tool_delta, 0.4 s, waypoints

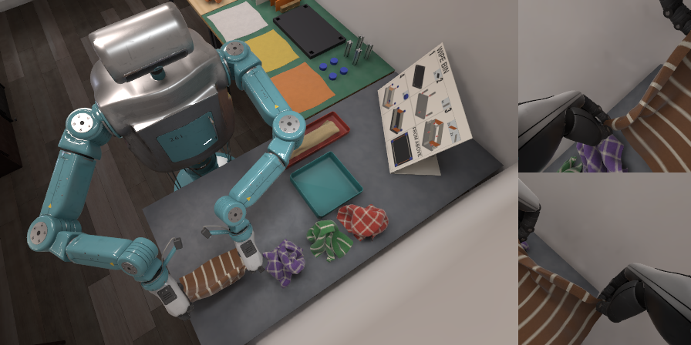R -239 852 20, 4 100 -6, 52 -7 -85, 0, tips 14 43 122, 18 55 125, 5 53 123. L -62 892 127, 4 100 -6, -52 7 85, 0, tips 16 -49 122, 23 -54 126, 4 -47 122. Base. Camera 1781, -4 90 44, 100 5 0

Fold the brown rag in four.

R499529504500500500500t504520491i502484494m500496498 L501471505501500500500t502483492i496518492m500501499 B500500500
